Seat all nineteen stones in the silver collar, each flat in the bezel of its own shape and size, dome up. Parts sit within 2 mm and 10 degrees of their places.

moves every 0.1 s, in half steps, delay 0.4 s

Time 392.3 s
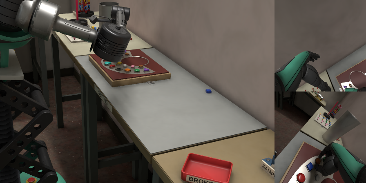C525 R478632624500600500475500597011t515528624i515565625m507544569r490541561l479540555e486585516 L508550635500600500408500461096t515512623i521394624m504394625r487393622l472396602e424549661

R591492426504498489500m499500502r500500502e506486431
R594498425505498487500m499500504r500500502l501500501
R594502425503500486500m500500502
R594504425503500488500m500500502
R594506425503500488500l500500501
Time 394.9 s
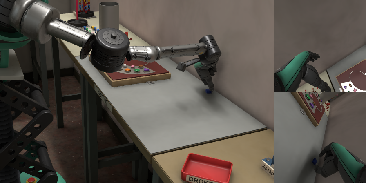C525 R569636554539591513473498596018t515524624i515570625m506543574r490540566l479539560e486582489 L508550635500600500408500461096t515512623i521394624m504394625r487393622l472396602e424549661

R499520497t500501500i501500500
R500512500t500504500i500497500m500500498r500500498l500500498
R500506500t500499500i500501500m500501500r500501500l501500500
Rt500503500i500497500m500500499r500500499l500500499
Rt500503499i500497499m500500498r500501498l500500498
Ri500496500m500500497r500500497l500500497
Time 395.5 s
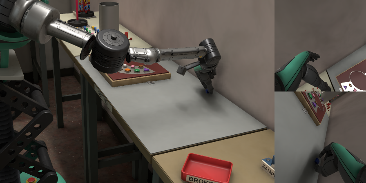C525 R569639553539591513473498596015t515526624i515569625m506543574r490540566l479539560e486583490 L508550635500600500408500461096t515512623i521394624m504394625r487393622l472396602e424549661

Rm500500497r500500497
Ri500499500m500500497r500500498l501501498
Rt501502500i500498499r500501498
R500500500l500501499
Ri500499500
hold
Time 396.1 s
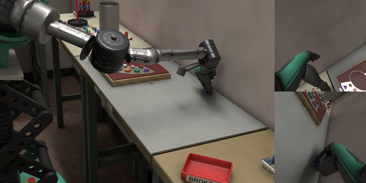C525 R569640553539591513473498596010t514530623i515565625m506544570r490540562l479539556e486583491 L508550635500600500408500461096t515512623i521394624m504394625r487393622l472396602e424549661

hold
Rt501502500
Ri500499500
hold
hold
R492480503500502500500
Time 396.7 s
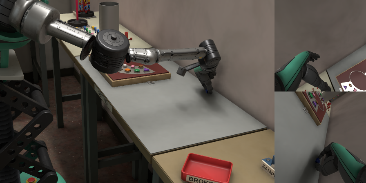C525 R569640553539591513473498596008t515531623i516563624m507544568r490541561l478540555e486583491 L508550635500600500408500461096t515512623i521394624m504394625r488393622l472396602e424549661

R480460507500504500500i500498500
R452450518500510500500t500502500e485484434
R422456529500516500500e476482420
R398466540500520500500e471482420
R391474543502522501500t500503499i500498499e474484434
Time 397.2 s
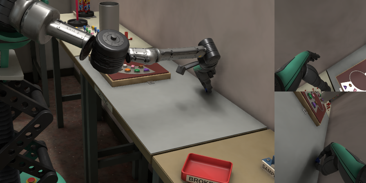C525 R569639554539591513473498596007t515532624i516563625m507544568r490541561l478540555e486583490 L508550635500600500408500461096t515512623i521394624m504394625r488393622l472396602e424549661

R385482545501522503500i500497499
R387486546501522503500
R387486548501524503500t500502500
R387490546501524503500
R387492546501524503500
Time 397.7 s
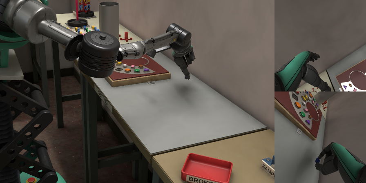C525 R547629561541591506489498599005t515533624i516562625m507544568r490541561l478540555e480579472 L507550635500600500408500461096t515512623i521394624m504394625r487393622l472396602e424549661

R390492545502524501500i500498500
R390494545500524500500
R390494545500524500500
R393500544499524502500t501503499i501497499
R400504542500522500500
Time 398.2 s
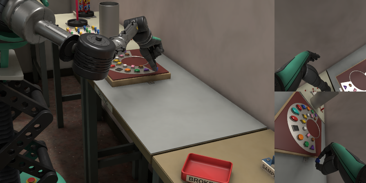C525 R519626573541591498509498600005t515532624i515562625m507544568r490541561l478540555e477579467 L508550635500600500408500461096t515512623i521394624m504394625r488393622l472396602e424549661

R421514531500518500500
R449520521500512500500e504524540
R475518509i500497500
hold
hold
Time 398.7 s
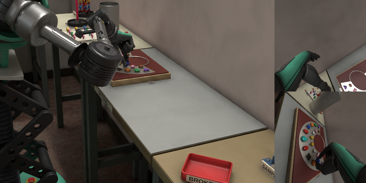C525 R492625583540591490529497596005t515533624i516562625m507544568r490541561l478540555e480588479 L508550635500600500408500461096t515512623i521394624m504394625r488393622l472396602e424549661

R500500500
hold
hold
Rt500502500i500498499
Rt499497501i499502500m500500506r500499505l501499505
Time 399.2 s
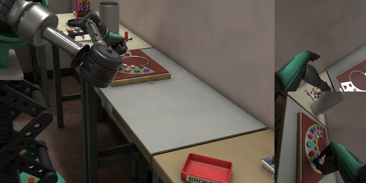C525 R487628585540591489533498595005t515533624i516562625m507544568r490541561l478540555e480592484 L508550635500600500408500461096t515512623i521394624m504394625r487393622l472396602e424549661

Ri499502501
hold
R500498500t500496500i500504500l500500501
R500482500t500491501i500509500
R501460498t500486500i500514500
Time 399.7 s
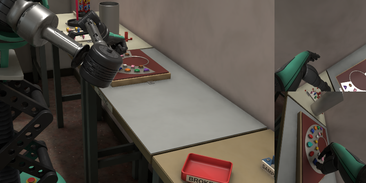C525 R487628585540591489532498595002t515534624i516560625m507543571r490541563l479540557e480592484 L508550635500600500408500461096t515512623i521394624m504394625r488393622l472396602e424549661

R507434492t500487500i500512500
R518418486500502500500
R534416473500504500500
R547428463500506500500
R550448461
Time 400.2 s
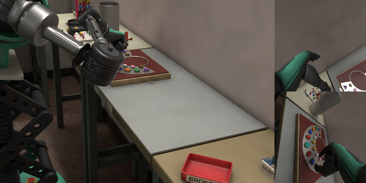C525 R488625585540591489532498595017t515525625i515569625m507544574r490540566l479539560e481590485 L508550635500600500408500461096t515512623i521394624m504394625r487393622l472396602e424549661

R540466470500504500500
R522482483
hold
hold
hold
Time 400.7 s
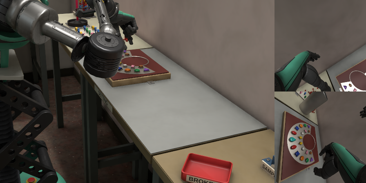C525 R498606577539591488535497593028t515517624i516576625m507544574r490540566l479539560e483582479 L508550635500600500408500461096t515512623i521394624m504394625r487393622l472396602e424549661

R500500500
hold
hold
hold
hold
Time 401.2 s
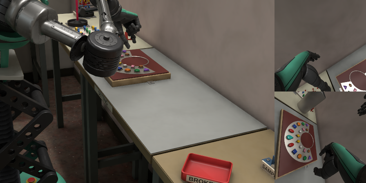C525 R499604576539591487536497593028t515517624i515576625m507544574r490540566l479539560e482581477 L508550635500600500408500461096t515512623i521394624m504394625r487393622l472396602e424549661

hold
hold
hold
hold
hold
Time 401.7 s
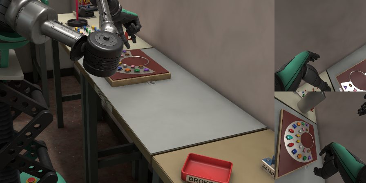C525 R499604576539591487536498593028t515517624i515576625m507544574r490540566l479539560e482581477 L508550635500600500408500461096t515512623i521394624m504394625r487393622l472396602e424549661

done
